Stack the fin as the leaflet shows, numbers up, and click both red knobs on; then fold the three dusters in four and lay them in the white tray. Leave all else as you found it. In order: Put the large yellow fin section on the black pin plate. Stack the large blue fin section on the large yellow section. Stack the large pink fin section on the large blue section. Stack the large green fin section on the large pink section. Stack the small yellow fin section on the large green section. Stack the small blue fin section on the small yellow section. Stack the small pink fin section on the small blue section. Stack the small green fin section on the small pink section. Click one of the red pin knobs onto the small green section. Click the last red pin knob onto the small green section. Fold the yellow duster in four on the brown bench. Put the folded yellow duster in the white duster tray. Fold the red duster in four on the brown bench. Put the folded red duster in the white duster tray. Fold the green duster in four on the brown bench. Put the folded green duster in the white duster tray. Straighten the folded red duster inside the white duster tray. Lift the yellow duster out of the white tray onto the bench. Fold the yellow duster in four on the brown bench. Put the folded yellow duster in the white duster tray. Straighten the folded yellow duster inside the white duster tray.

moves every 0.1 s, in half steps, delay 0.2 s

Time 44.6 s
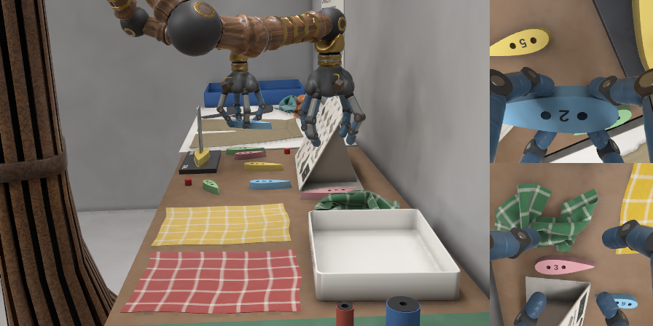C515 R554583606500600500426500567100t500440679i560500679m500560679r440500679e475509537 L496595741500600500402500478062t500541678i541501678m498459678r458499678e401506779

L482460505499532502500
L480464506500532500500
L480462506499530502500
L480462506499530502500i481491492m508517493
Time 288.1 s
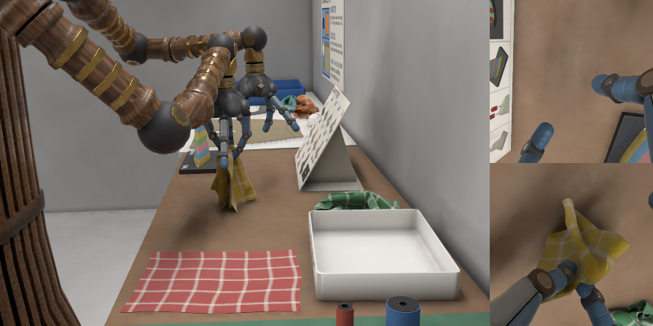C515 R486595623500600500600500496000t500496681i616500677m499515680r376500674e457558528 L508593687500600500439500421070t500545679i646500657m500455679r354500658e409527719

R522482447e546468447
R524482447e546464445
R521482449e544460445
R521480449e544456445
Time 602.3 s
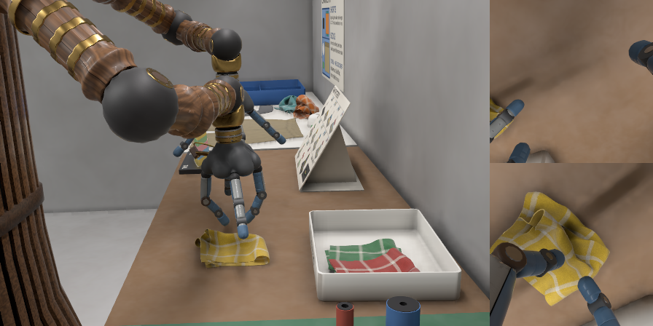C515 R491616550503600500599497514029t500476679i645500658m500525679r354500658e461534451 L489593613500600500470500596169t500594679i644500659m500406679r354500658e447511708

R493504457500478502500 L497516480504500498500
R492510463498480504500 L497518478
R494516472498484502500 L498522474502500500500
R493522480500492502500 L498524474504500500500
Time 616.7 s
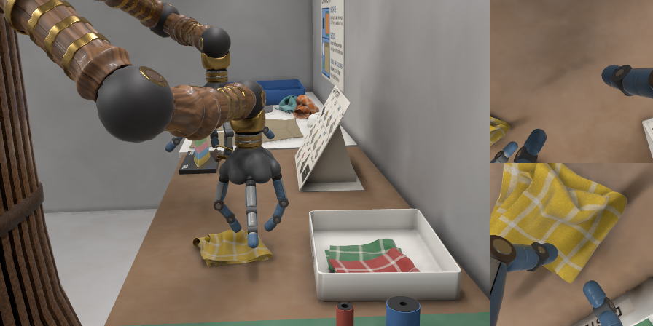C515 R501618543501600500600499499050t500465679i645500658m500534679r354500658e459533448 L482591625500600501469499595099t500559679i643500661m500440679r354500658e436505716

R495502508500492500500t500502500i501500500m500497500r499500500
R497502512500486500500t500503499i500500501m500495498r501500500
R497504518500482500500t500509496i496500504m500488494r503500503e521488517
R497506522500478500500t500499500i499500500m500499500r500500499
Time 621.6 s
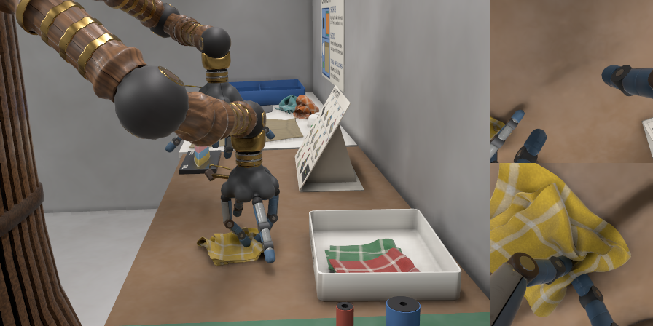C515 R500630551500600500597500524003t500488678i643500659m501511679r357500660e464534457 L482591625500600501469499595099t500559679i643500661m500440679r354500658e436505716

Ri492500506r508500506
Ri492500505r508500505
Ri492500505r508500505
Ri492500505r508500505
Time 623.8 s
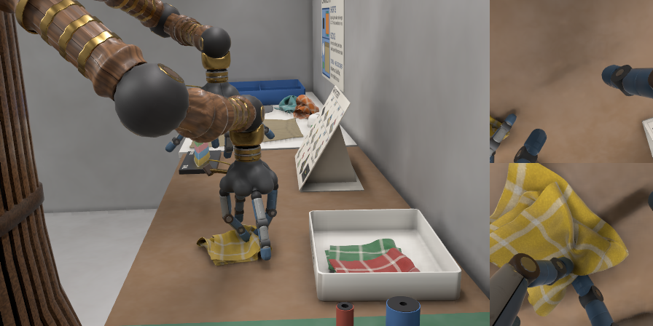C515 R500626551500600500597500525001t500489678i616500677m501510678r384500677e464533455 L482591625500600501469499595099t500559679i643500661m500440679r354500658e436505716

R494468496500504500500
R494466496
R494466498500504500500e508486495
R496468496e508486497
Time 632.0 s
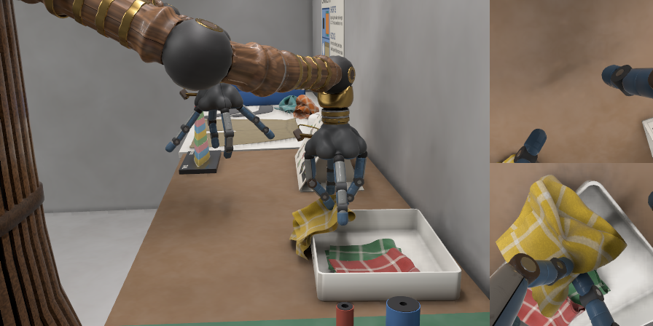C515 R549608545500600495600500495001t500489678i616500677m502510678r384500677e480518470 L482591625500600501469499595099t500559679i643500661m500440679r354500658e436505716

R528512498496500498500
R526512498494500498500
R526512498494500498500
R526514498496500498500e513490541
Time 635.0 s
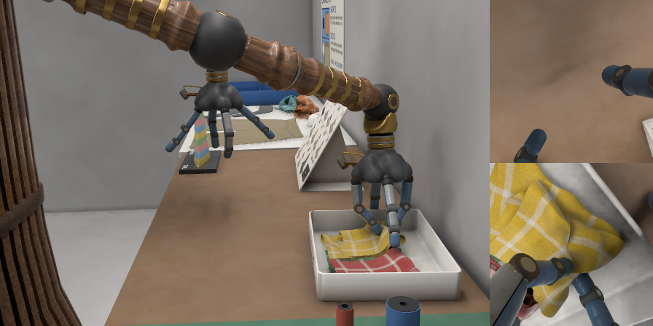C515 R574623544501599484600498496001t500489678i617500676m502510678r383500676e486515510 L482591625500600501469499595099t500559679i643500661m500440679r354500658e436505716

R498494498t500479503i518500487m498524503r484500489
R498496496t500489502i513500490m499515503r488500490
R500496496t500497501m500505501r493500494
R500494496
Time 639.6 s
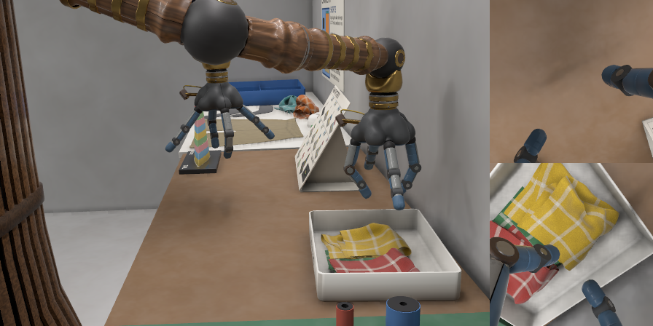C515 R572599538500600499600500499045t500468679i646500658m500532679r356500659e487509479 L482591625500600501469499595099t500559679i643500661m500440679r354500658e436505716

R501516508496488500500
R501516510496488500500
R501518510498488498500
R503518508498488498500
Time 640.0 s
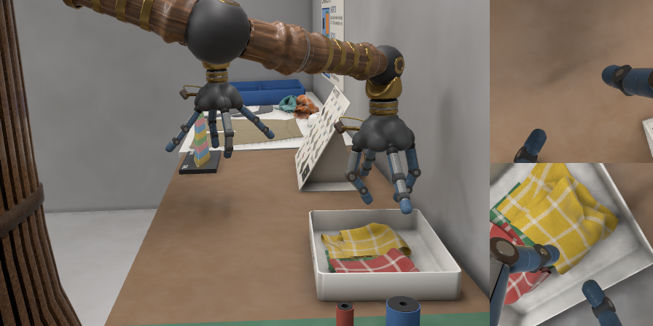C515 R573603541501600497600500508045t500468679i646500658m500532679r356500659e488509484 L482591625500600501469499595099t500559679i643500661m500440679r354500658e436505716

R503518508496488498500
R501518508496488498500
R499520508498490498500
R500520506498492498500
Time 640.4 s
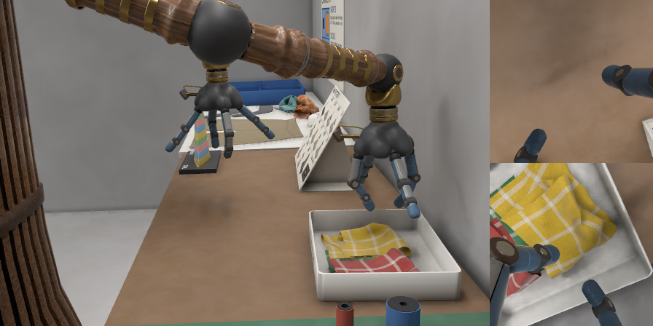C515 R574608543502600495598499518045t500468679i646500658m500532679r356500659e488510489 L482591625500600501469499595099t500559679i643500661m500440679r354500658e436505716

R500520506498492498500
R498518504
R498518500500498500500
R498520500
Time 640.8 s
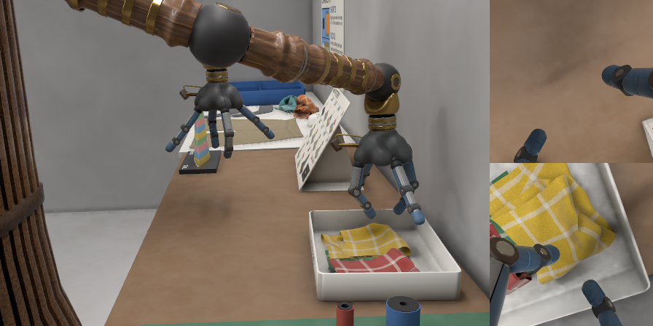C515 R575613545503600493597499524045t500468679i646500658m500532679r356500659e488512495 L482591625500600501469499595099t500559679i643500661m500440679r354500658e436505716

R498522498500498498500
R496522498
R496520500
R496520498
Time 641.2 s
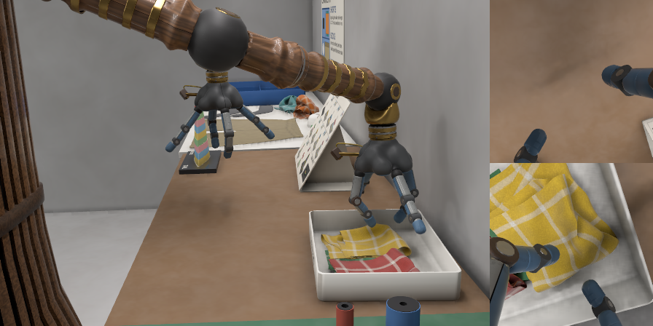C515 R575618545503600493597499525045t500468679i646500658m500532679r356500659e487514498 L482591625500600501469499595099t500559679i643500661m500440679r354500658e436505716

R496520498
R496520498
R496516498
R496514498
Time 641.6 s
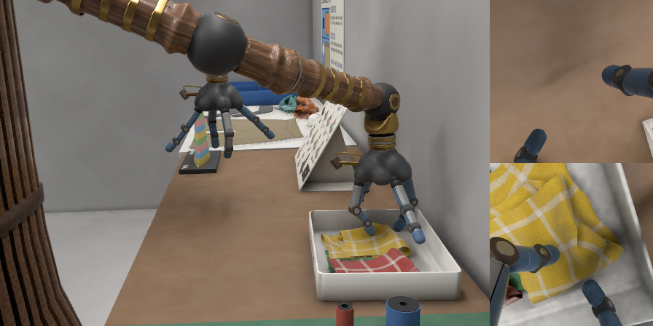C515 R575623545503600493597498525045t500468679i646500658m500532679r356500659e486516502 L482591625500600501469499595099t500559679i643500661m500440679r354500658e436505716

R496510498
R496506500
R496502498
hold
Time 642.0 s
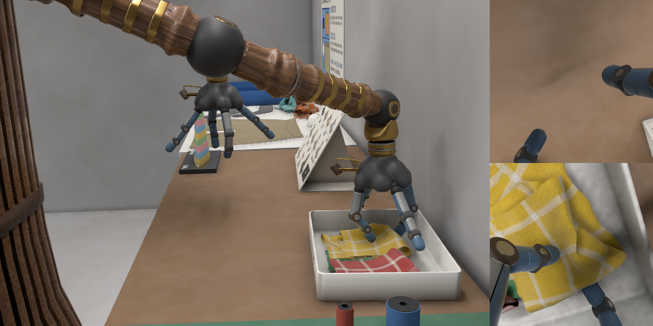C515 R575627545503600493597498525045t500468679i646500658m500532679r356500659e486517506 L482591625500600501469499595099t500559679i643500661m500440679r354500658e436505716

hold
hold
R494498498t500505500m500496500r498500498
hold
R492496497t500505500m500496500
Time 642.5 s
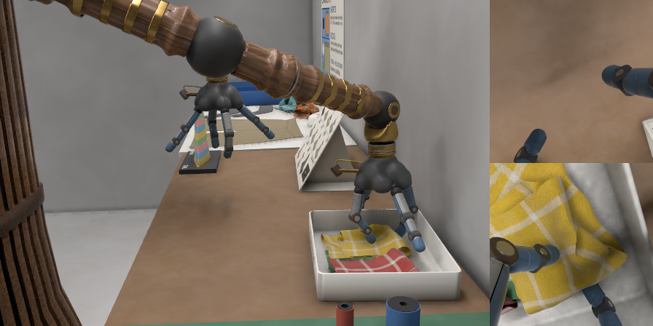C515 R575627545504600493597498525044t500468679i646500658m500532679r356500659e485517506 L482591625500600501469499595099t500559679i643500661m500440679r354500658e436505716

Rt500505500m500495500
Rt500505500
R494498498t500505500m500495500
R492498497t500505500m500495500
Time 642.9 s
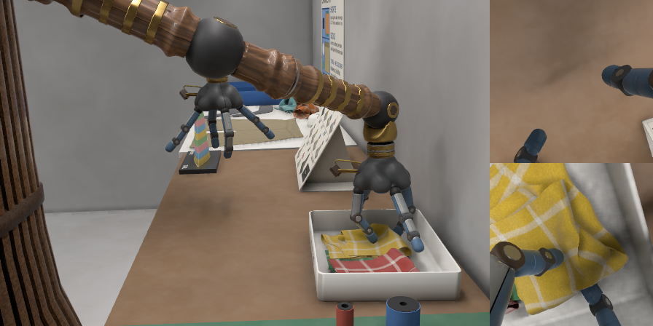C515 R575627545504600493597498525032t500475679i646500658m500527679r356500660e485518505 L482591625500600501469499595099t500559679i643500661m500440679r354500658e436505716

Rt500505500m500495500
R494496498t500506500m500495500
R494496496t500506500m500495500
R492496495t500506500m500495500
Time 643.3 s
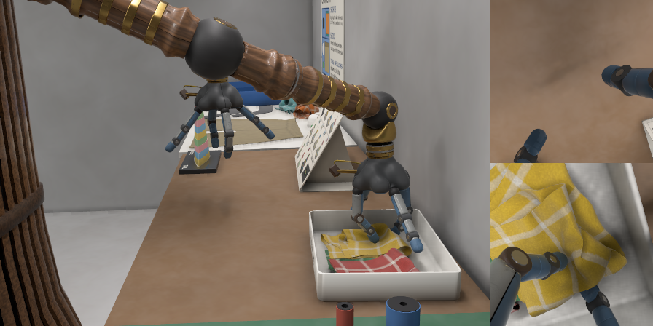C515 R574627545504600493597498525021t500481679i646500658m500522679r356500660e485518504 L482591625500600501469499595099t500559679i643500661m500440679r354500658e436505716

Rt500506500m500494500
Rt500506499m500494499
R494498500t500506499m500494499
Rt500506499m500494499e503492514
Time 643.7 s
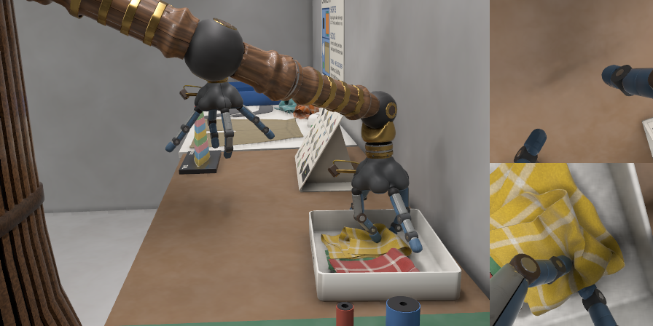C515 R574627544504600493597498525008t500488680i646500658m500516680r356500660e485518503 L482591625500600501469499595099t500559679i643500661m500440679r354500658e436505716

R494496498t500506500m500494500
Rt500507500m500493499
R494498496t500509495m500489494r498500498
Rt500520488i496500503m500474484r501500501
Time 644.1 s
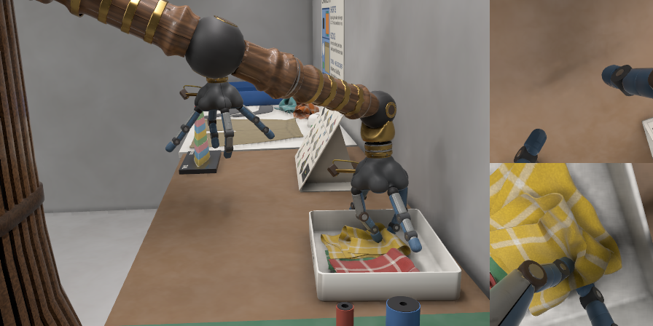C515 R573627545504600493597498525003t500491681i646500658m500514681r356500660e486517502 L482591625500600501469499595099t500559679i643500661m500440679r354500658e436505716

Rt500529482i492500506m500462473r505500504
Rt500531481i492500506m500460471r508500506
Ri492500506r509500507
Rt500529480i492500506r508500506
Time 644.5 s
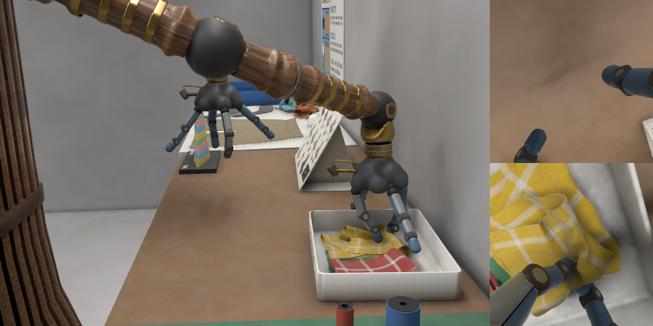C515 R573627544504600493597498525001t500493681i640500662m500513681r360500663e486517502 L482591625500600501469499595099t500559679i643500661m500440679r354500658e436505716

R494500498i492500505r508500505
Ri492500505r506500504
Ri492500505m500459470r505500503
Ri492500505r506500503
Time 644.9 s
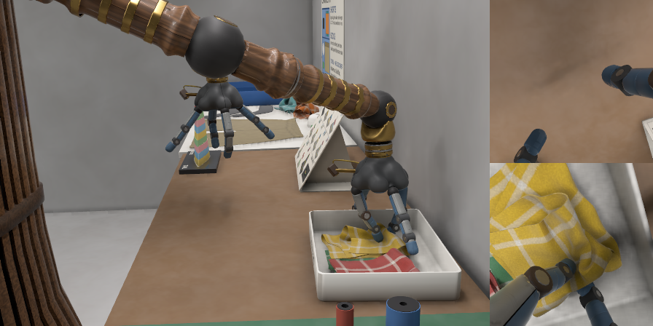C515 R573627545503600493597498525000t500494681i631500669m500514682r371500671e486517502 L482591625500600501469499595099t500559679i643500661m500440679r354500658e436505716

Ri491500505r504500502
Ri491500504r504500502
Ri493500503r505500502
hold
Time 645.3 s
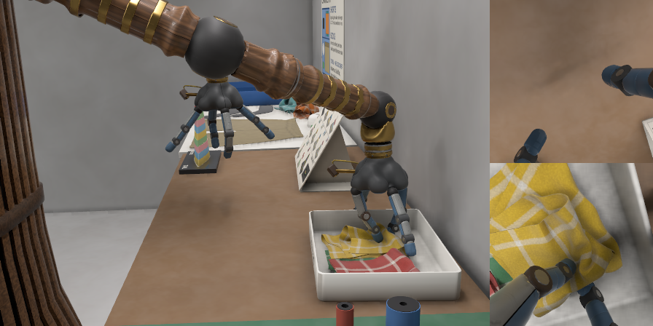C515 R573627544504600493597498525000t500494681i621500675m501514681r377500674e485517502 L482591625500600501469499595099t500559679i643500661m500440679r354500658e436505716

Rr504500502
Rr504500502
hold
Rt500528481
Rt500518487i505500498m499470478r495500497
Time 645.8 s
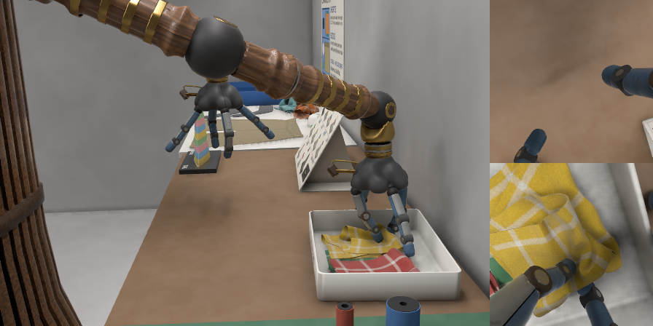C515 R573627544504600493597498525000t500494681i616500677m501514681r383500677e485517501 L482591625500600501469499595099t500559679i643500661m500440679r354500658e436505716

Rt500493496i515500492m499500494r483500491
Rt500472499i523500487m500524498r483500490
Rt500467500i518500488m500527500r480500487
Rt500474500i516500488m500530501r485500489
Rt500486499i506500495m500515500r488500490
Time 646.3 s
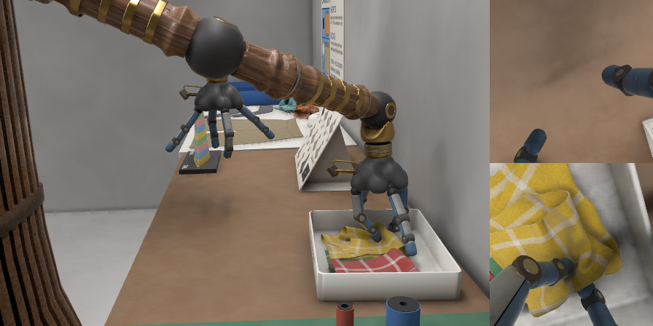C515 R573627544504600493597498525011t500485678i630500670m500516677r371500670e485517502 L482591625500600501469499595099t500559679i643500661m500440679r354500658e436505716

Rm500505500
Rt500497500i505500496
R494498500r497500497
Rr497500497
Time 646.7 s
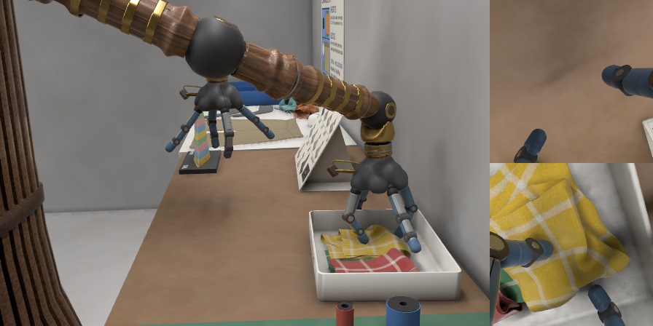C515 R573627544504600493597498525066t500458678i643500661m500543679r358500661e485517502 L482591625500600501469499595099t500559679i643500661m500440679r354500658e436505716

R492496499i503500497r497500497
R492496499
R492498497r497500497
R492498497r497500498
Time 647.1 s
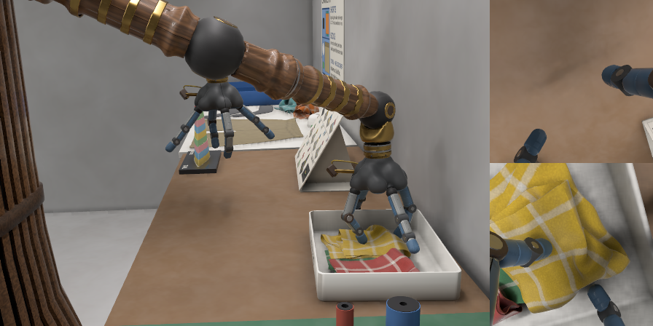C515 R573627545504600493597498525066t500457678i644500659m500543679r360500663e485518501 L482591625500600501469499595099t500559679i643500661m500440679r354500658e436505716

R490496499
R490496499r495500496
R492496499r494500495
R492498499
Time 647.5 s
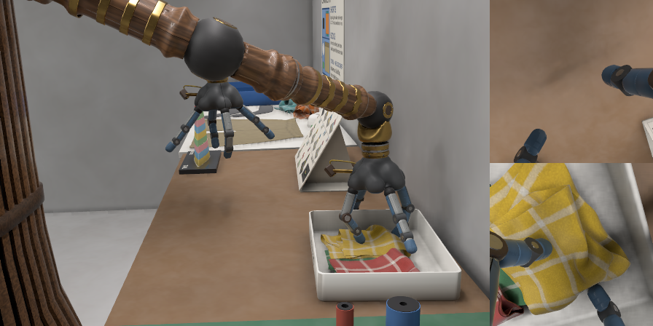C515 R572627545504600493597498525066t500457678i644500660m500543679r360500663e485518499 L482591625500600501469499595099t500559679i643500661m500440679r354500658e436505716

R494498500
R494496500
hold
hold
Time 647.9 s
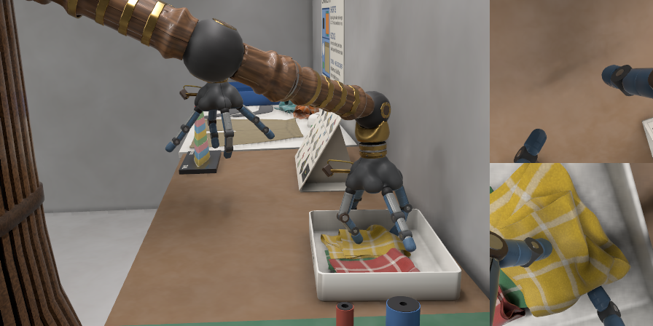C515 R571627545504600493597498525066t500457678i644500660m500543679r354500658e485518498 L482591625500600501469499595099t500559679i643500661m500440679r354500658e436505716

hold
R496498498
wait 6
R498498498
hold
hold
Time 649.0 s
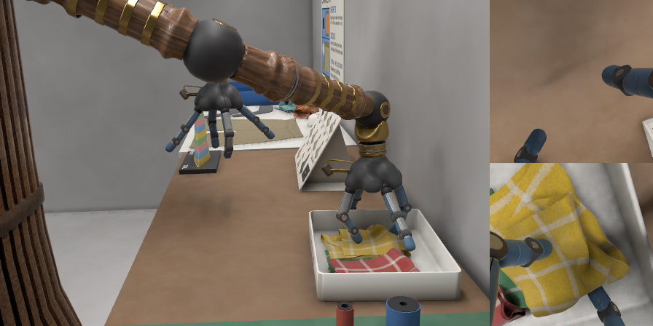C515 R570627545504600493597498525066t500457678i644500660m500543679r354500657e485518498 L482591625500600501469499595099t500559679i643500661m500440679r354500658e436505716

R496496498
R498494498
R498490498
R498484500
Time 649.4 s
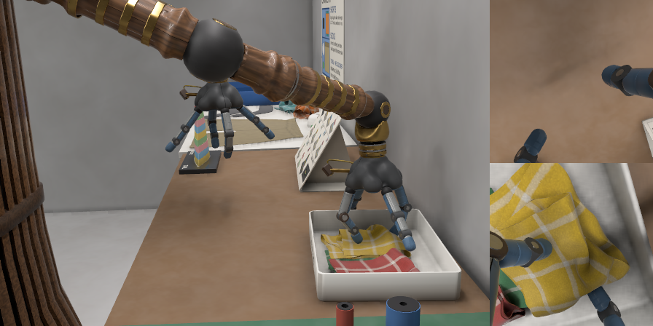C515 R570627545504600493597498525066t500457678i644500660m500543679r354500657e485518498 L482591625500600501469499595099t500559679i643500661m500440679r354500658e436505716

R500480498
R500478498
R500474500
R500468500
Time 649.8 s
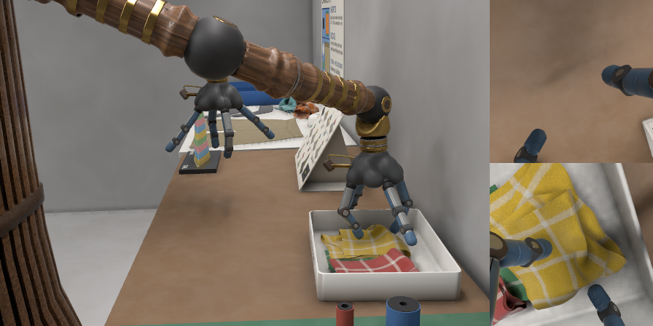C515 R571624545504600493597498525066t500457678i644500660m500543679r354500657e486517497 L482591625500600501469499595099t500559679i643500661m500440679r354500658e436505716

R498464500
R498460498
R496456496
R494454498t500497500m500503500e509478491
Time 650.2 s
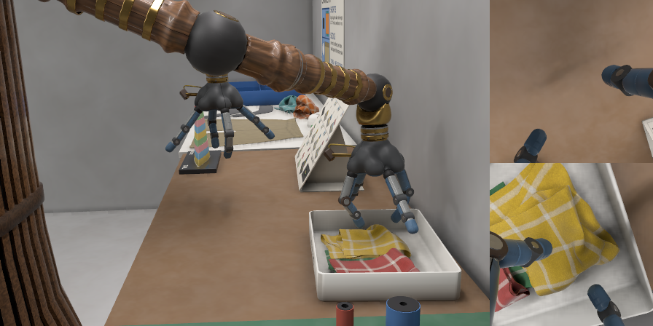C515 R572617546504600493597498525066t500457678i644500660m500543679r354500657e486515494 L482591625500600501469499595099t500559679i643500661m500440679r354500658e436505716

R488456493500502502500t500491500m500509500e507478484
R481456489502504502500t500486500m500514500
R471464486502506502500t500487500m500514500
R465468482502508502500
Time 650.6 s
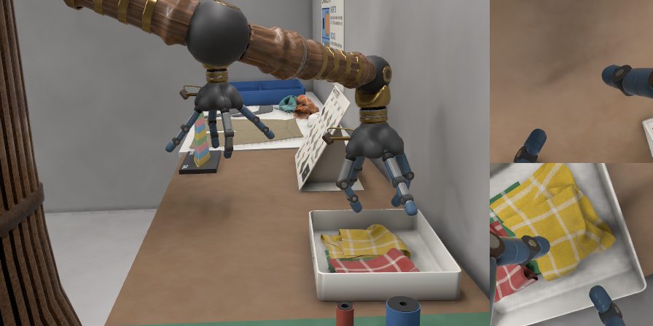C515 R570607545504600493597498524077t500451679i644500660m500548679r354500657e488511488 L482591625500600501469499595099t500559679i643500661m500440679r354500658e436505716

R459472479504508502500
R457474477504508502500
R455474477504508502500e489500455
R455476477504510502500e489498457
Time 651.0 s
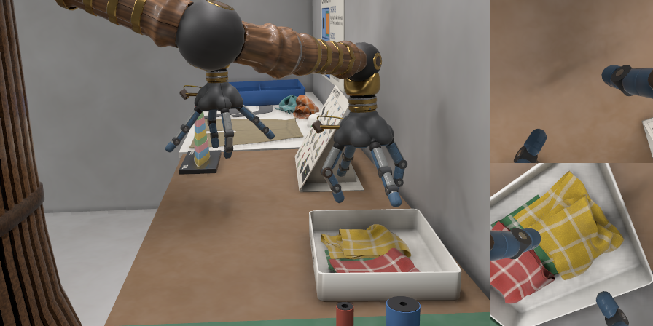C515 R562600541503600495598498519099t500441679i644500660m500559679r354500657e485511475 L482591625500600501469499595099t500559679i643500661m500440679r354500658e436505716

R457476477504510504500
R455476477504508504500
R455474477502508502500
R455476477502508502500
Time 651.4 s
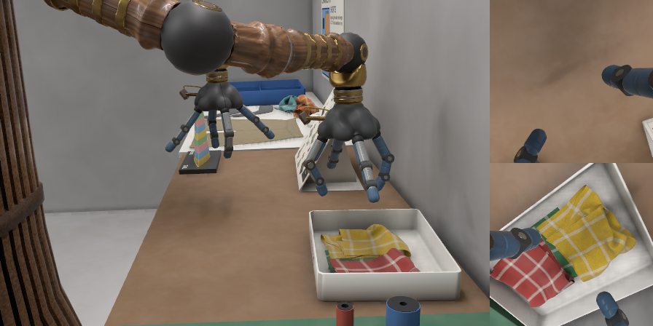C515 R553595537502600498599499512099t500440679i644500660m500559679r354500657e481511463 L482591625500600501469499595099t500559679i643500661m500440679r354500658e436505716

R455478479504508502500
R455482479502508502500
R453486481502506504500e484502471
R451490483502504504500e484500471
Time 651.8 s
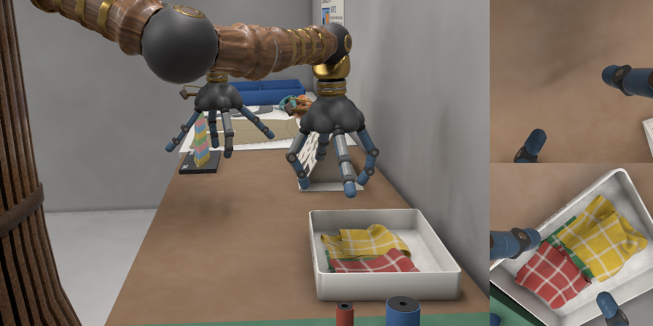C515 R543590532502600500600499505099t500440679i644500660m500559679r354500657e476513453 L482591625500600501469499595099t500559679i643500661m500440679r354500658e436505716

R449492483500504502500
R447494484
R447496484500502502500
R449494485
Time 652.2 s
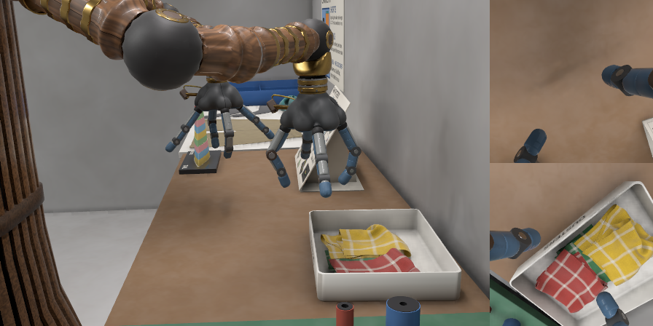C515 R532588529501600500600499502099t500440679i644500660m500559679r354500657e471514445 L482591625500600501469499595099t500559679i643500661m500440679r354500658e436505716

R449494485500502500500
R449496483500504500500e478504474
R447496482
R449494485500502502500
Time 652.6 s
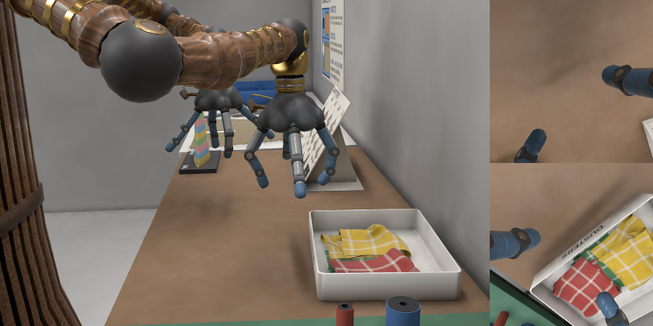C515 R521587526501600500600499500099t500440679i644500660m500559679r354500657e464517439 L482591625500600501469499595099t500559679i643500661m500440679r354500658e436505716

R451496485500504502500
R453496485
R457496487500502502500
R461496489
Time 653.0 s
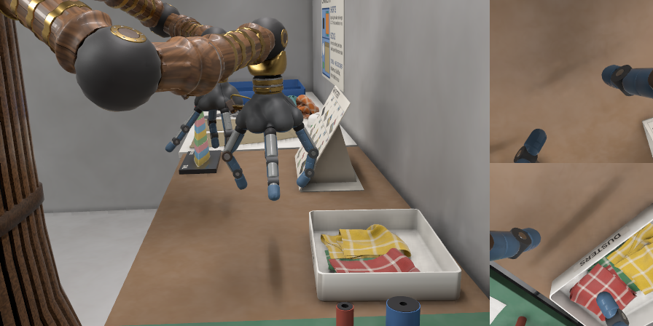C515 R510586522501600500600499497099t500440679i644500660m500559679r354500657e458519433 L482591625500600501469499595099t500559679i643500661m500440679r354500658e436505716

R465496490e487498487
R469496490500502500500e489496487
R475496490
R476498492
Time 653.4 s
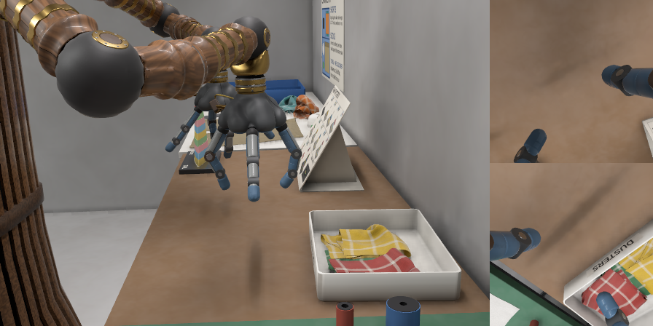C515 R502585520500600500600500497099t500440679i644500660m500559679r354500657e453520429 L482591625500600501469499595099t500559679i643500661m500440679r354500658e436505716

R480498495
R486498495500502502500
R490498497
R492498497
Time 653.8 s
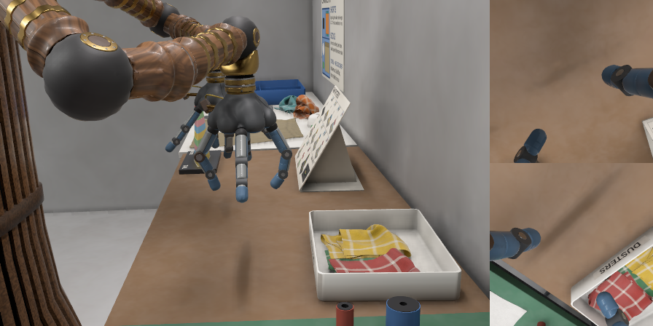C515 R498585519500600500600500496099t500440679i644500660m500559679r354500657e450521426 L482591625500600501469499595099t500559679i643500661m500440679r354500658e436505716

hold
hold
hold
hold
